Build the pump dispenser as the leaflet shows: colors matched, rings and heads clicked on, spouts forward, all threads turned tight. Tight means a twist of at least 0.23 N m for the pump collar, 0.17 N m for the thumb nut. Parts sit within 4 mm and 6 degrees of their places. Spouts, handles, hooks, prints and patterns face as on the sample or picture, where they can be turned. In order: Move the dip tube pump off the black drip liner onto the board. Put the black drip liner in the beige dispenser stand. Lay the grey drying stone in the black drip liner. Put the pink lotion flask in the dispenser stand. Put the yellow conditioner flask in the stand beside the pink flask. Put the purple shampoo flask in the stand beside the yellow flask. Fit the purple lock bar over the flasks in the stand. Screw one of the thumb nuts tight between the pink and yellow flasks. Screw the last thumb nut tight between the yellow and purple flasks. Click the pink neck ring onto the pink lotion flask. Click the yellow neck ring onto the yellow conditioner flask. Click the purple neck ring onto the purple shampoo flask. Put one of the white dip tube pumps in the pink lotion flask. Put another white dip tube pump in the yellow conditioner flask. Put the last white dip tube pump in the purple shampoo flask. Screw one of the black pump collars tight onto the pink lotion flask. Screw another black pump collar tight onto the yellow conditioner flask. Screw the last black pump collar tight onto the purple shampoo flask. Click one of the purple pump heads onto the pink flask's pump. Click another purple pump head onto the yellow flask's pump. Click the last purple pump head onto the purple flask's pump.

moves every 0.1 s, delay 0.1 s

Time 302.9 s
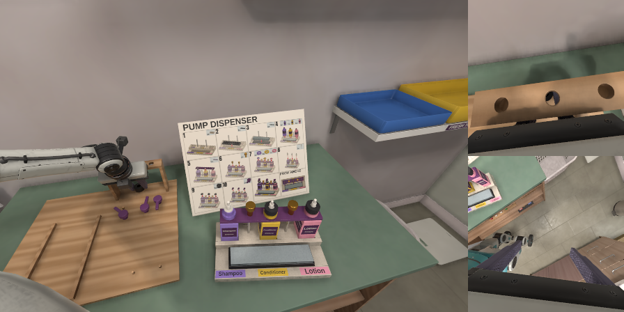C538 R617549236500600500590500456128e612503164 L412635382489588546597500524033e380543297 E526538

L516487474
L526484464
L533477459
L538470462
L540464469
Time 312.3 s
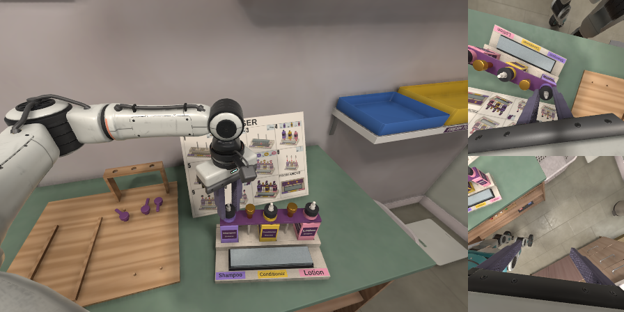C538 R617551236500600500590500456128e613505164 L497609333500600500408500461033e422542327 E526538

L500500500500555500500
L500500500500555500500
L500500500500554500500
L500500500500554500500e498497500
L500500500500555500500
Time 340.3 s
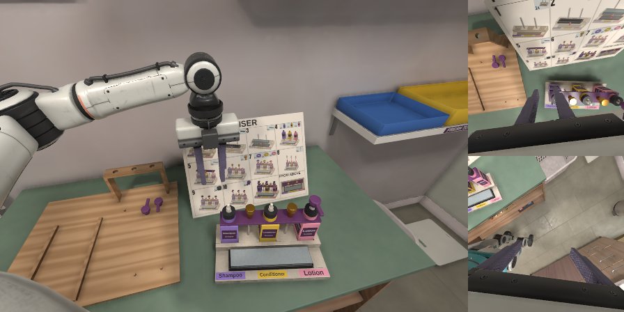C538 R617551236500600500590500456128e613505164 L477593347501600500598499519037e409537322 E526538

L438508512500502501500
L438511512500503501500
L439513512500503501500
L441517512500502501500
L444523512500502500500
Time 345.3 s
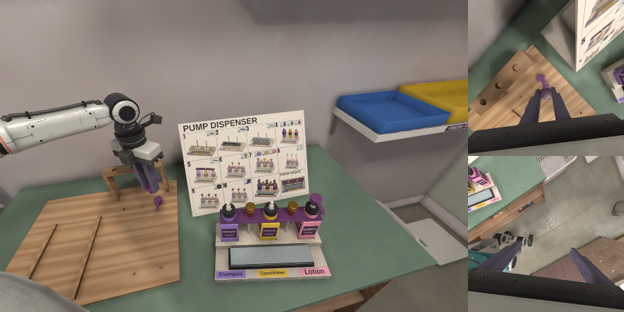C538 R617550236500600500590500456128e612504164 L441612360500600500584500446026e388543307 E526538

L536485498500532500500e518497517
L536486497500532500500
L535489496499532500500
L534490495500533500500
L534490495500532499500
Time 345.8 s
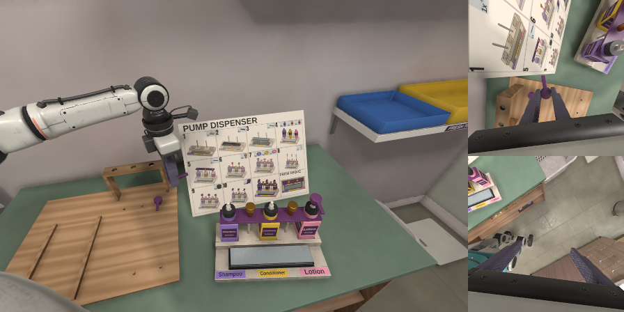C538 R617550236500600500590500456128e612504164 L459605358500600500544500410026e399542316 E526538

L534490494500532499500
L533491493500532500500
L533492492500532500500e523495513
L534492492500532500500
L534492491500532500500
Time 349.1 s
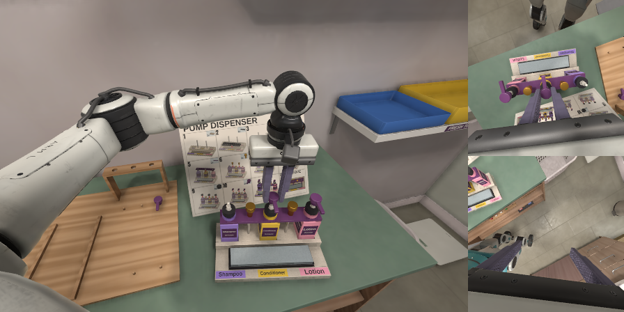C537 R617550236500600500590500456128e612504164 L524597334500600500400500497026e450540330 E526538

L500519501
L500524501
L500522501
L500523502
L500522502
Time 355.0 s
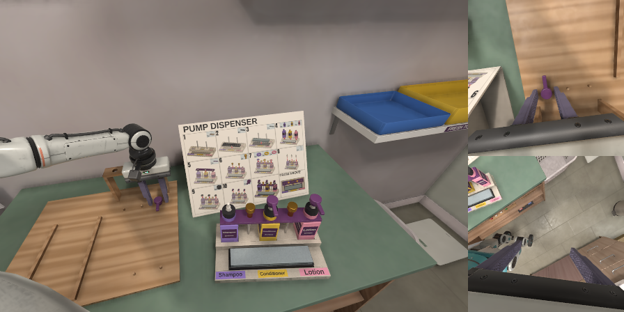C538 R617550236500600500590500456128e612504164 L434639367500600500403500476042e392549309 E526538

hold
L500500500500500500470
hold
hold
hold
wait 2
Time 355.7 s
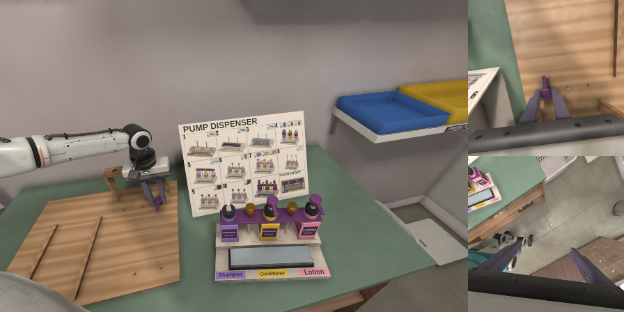C538 R617550236500600500590500456128e612504164 L434639367500600500403500476027e392549309 E526538

hold
hold
L500490500
L501479500
L504465498500501500500
L508455495500502500500
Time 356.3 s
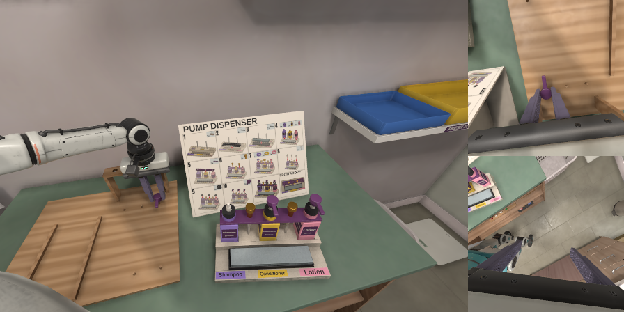C538 R617550236500600500590500456128e612504164 L435628366500600500403500477026e390547308 E526538

L518452490500503500500
L528455485499504500500e503490504
L538462480499504500500e509492509
L544469477499504500500e512493512
L547475475499505500500
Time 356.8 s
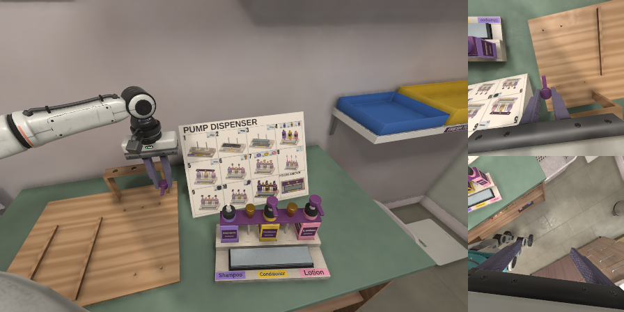C538 R617551236500600500590500456128e612504164 L454607356500600501401500484026e392542311 E526538

L548477475499505500500
L549479474499505500500
L549482474500504500500
L550483474500504499500
L550485473499504499500
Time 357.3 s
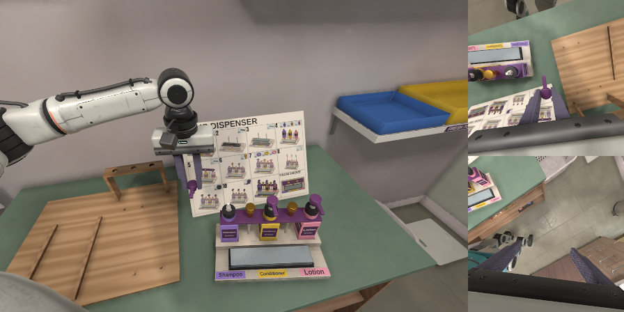C538 R617550236500600500590500456128e612504164 L480596342500600500400500493026e407541321 E526538

L546488476499504500500
L541493479500503500500e534495513
L529500485
L517505491500501499500
L507506496
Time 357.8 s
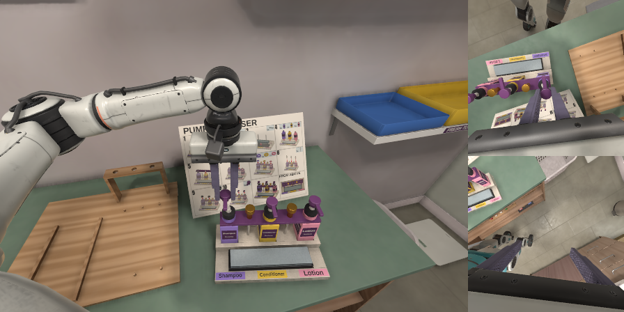C537 R617552236500600500590500456128e613505164 L496596334500600500400500497026e422541327 E526538

hold
hold
L500500500
hold
L500502499
L499504499
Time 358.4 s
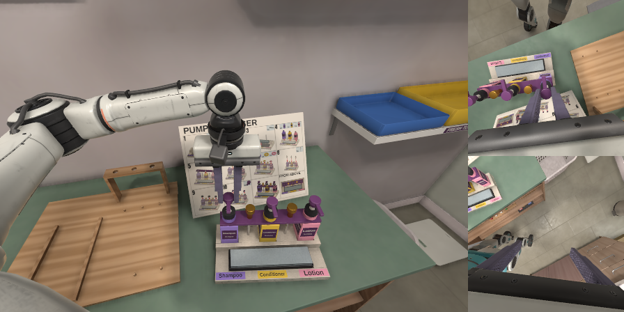C538 R617552236500600500590500456128e613505164 L497597333500600500400500497026e423542327 E526538

L499504500
L500504500
L500504500
L500504500
hold
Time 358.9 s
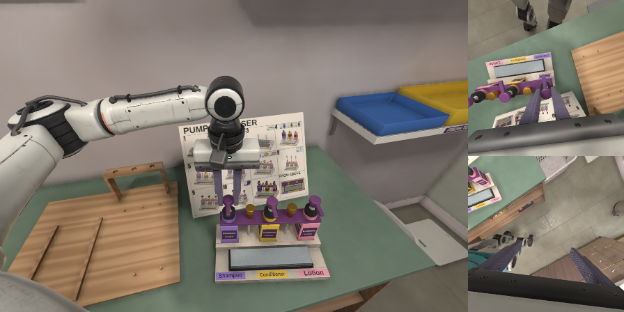C538 R617552236500600500590500456128e613505164 L497599333500600500400500497026e422543327 E526538

hold
L500504500e501506501
L500508500
L500511500
L500515500
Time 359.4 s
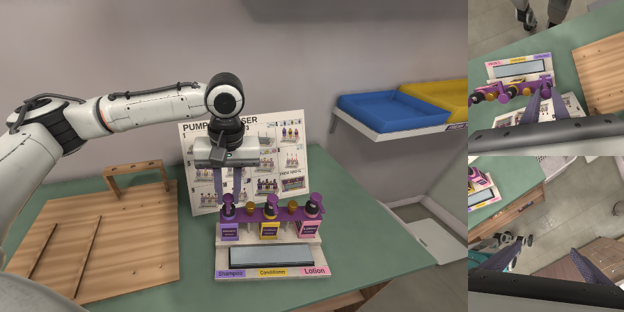C537 R617549236500600500590500456128e612503164 L497598333500600500400500497026e423542327 E526538

L500519500
L500520500
L500521500
L500522500
hold
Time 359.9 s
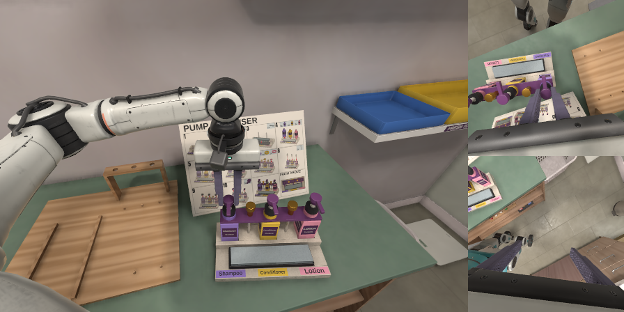C537 R617549236500600501590500456128e612504165 L497599334500600501400500497026e423543328 E526538

L500523500
hold
hold
L500511500
L500502500
L500500500
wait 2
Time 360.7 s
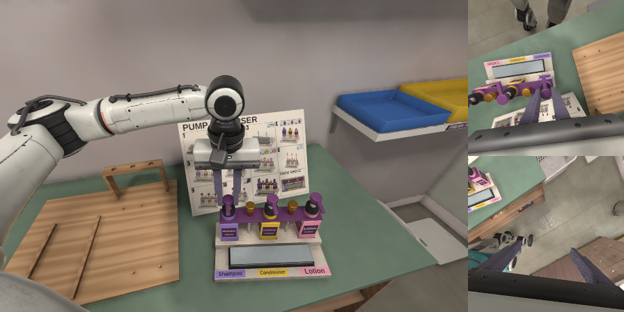C538 R617549236500600500590500456128e612503164 L497599333500600500400500497026e423542327 E526538

hold
L500499500500500500514
hold
hold
hold
L500500500
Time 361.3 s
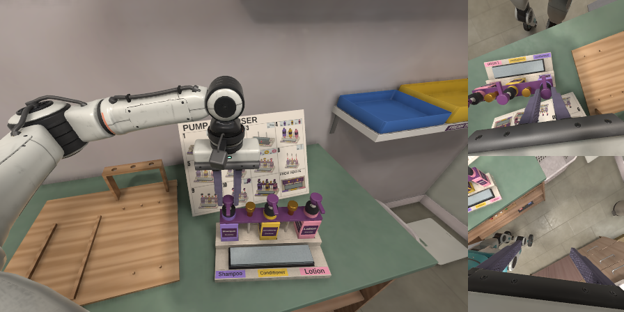C538 R617549236500600500590500456128e612503164 L497599333500600500400500497040e422542327 E526538

hold
L500499500
L500490500
L500480499
L496472495
L491468490e493484499
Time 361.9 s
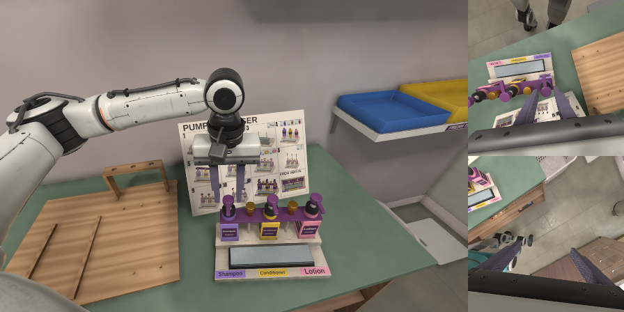C538 R617549236500600500590500456128e612503164 L496593333500600500400500497040e423539327 E526538

L481473481e482478494
L474481473e476482491
L476487474e477490491
L483490481
L491495490
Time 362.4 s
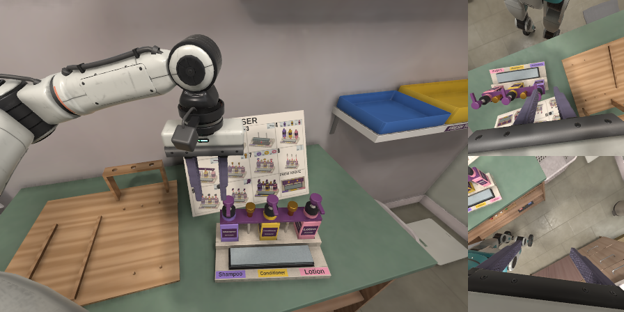C537 R617550236500600500590500456128e612504164 L486581322501600501400501497040e413532323 E526538

L497499497
hold
hold
L500500500
hold
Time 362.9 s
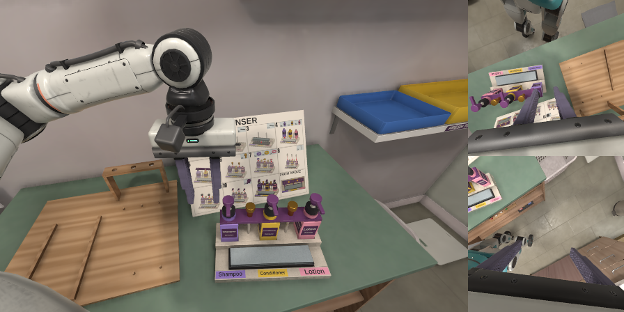C538 R617550236500600500590500456128e612504164 L484580320500600500400500497040e412532323 E526538

hold
hold
hold
hold
hold
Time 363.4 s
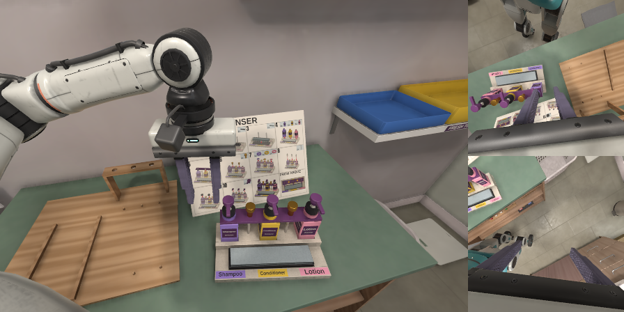C538 R617550236500600500590500456128e612504164 L484580320500600500400500497040e412532323 E526538

hold
hold
hold
hold
hold
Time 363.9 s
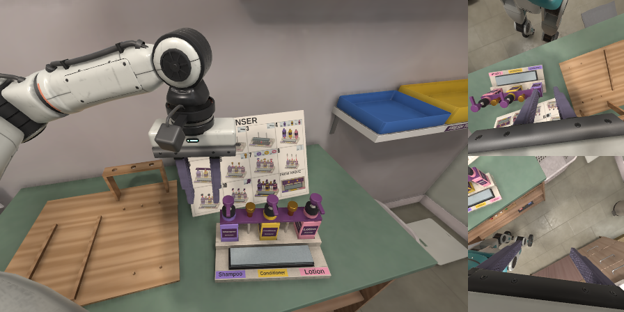C538 R617550236500600500590500456128e612504164 L484580320500600500400500497040e412532323 E526538

done
